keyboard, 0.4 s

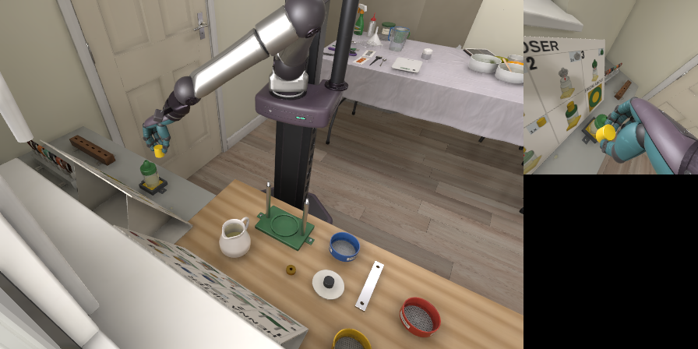R -327 563 774, -9 99 -7, -93 -5 36, 22, tips 15 27 124, 22 64 126, 4 62 125, -13 57 121, -27 59 109. Base. Camera 771, 0 66 75, 100 0 0

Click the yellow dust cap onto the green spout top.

> a54 f31 w28 i2 e6 l3 x15 thumb 1 -1 0 index 0 1 0
